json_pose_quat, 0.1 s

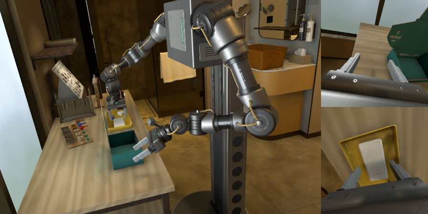R 428 -395 50, -1 0 -100, 100 -6 -1, 83. L 410 215 127, 85 -15 -50, -17 -99 0, 80. Base. Camera 501 1094 641, -22 -91 -35, -96 26 -9
{"right": {"position": [0.428, -0.395, 0.050], "rotation": [0.001, -0.728, -0.686, 0.004], "gripper": 0.083}, "left": {"position": [0.410, 0.215, 0.127], "rotation": [0.044, 0.862, -0.075, 0.499], "gripper": 0.080}, "base": [0.000, 0.000, 0.000]}

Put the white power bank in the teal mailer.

{"right": {"position": [0.427, -0.397, 0.024], "rotation": [0.000, -0.728, -0.686, 0.002]}}
